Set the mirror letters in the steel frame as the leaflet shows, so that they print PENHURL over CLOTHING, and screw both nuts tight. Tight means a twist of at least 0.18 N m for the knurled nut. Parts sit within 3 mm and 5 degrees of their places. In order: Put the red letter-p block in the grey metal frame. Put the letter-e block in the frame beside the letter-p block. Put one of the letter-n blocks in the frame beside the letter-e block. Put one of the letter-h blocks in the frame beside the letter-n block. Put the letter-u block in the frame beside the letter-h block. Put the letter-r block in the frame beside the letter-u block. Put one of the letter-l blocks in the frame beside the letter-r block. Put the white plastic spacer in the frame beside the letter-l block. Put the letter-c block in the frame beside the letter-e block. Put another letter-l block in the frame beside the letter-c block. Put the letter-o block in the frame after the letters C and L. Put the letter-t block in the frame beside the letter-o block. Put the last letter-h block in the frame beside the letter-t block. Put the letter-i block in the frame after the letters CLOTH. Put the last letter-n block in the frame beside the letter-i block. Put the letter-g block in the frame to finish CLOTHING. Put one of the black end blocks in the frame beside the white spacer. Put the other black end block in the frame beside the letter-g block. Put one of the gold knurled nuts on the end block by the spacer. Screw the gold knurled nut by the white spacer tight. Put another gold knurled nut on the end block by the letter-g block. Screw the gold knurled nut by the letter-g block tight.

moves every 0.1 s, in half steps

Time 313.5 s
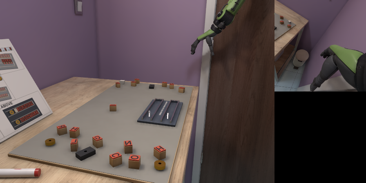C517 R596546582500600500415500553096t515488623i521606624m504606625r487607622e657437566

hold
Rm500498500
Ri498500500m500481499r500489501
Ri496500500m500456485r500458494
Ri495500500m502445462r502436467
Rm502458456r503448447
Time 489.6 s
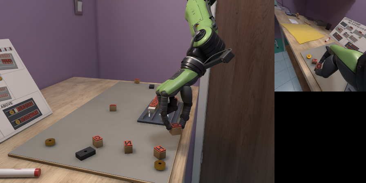C517 R523563378504598480404498473009t515529624i515563625m507545562r490543556e555480459

hold
R500500500 B500500497
B500500487
B500500472
R501500502 B500500457
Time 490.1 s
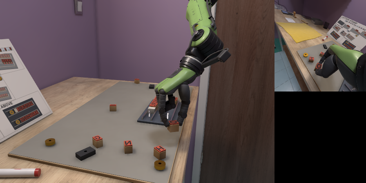C517 R522564385503598480402498478009t515529624i515563625m507545562r490543556e557480462

B500500445
B500500435
B500500427
R500498500 B500500423
B500500422
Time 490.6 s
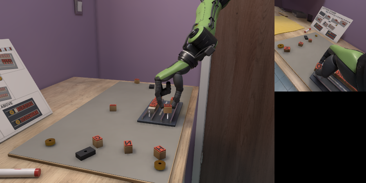C517 R524563418498598480400498503009t515529624i515563625m507545562r490543556e575480483

R501500502 B500500424
B500500429
B500500437
B500500448
R499498496 B500500461
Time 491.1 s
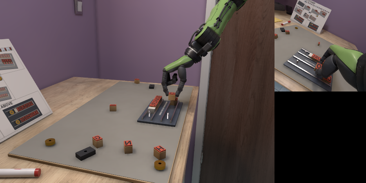C517 R532564446493598481403498525009t515529624i515563625m507545562r490543556e598479499

B500500476
B500500490
R499500496
hold
hold
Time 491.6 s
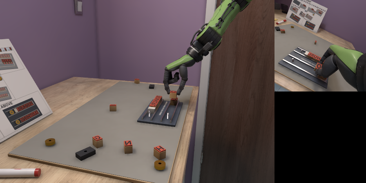C517 R533563449492598481404498528009t515529624i515563625m507545562r490543556e603480501

hold
hold
R501510502
R501518504
R501524504
R501522504
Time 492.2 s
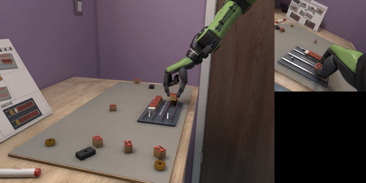C517 R534567450492598481404498528009t515529624i515563625m507545562r490543556e606484500

R501516502
R500508500
R500504500
hold
R500500500
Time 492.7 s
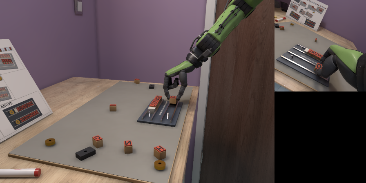C517 R534569450492598481404498528009t515529624i515563625m507545562r490543556e608487498

hold
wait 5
R501504502
R503508503
R503510503
R501512502
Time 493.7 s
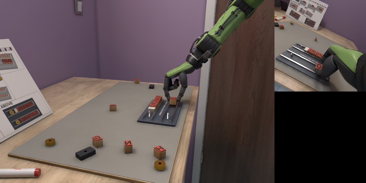C517 R534571451493598481404498528009t515529624i515563625m507545562r490543556e609488498

R500512500
R500512500
R501508502
R501504504
R503502503502500499500
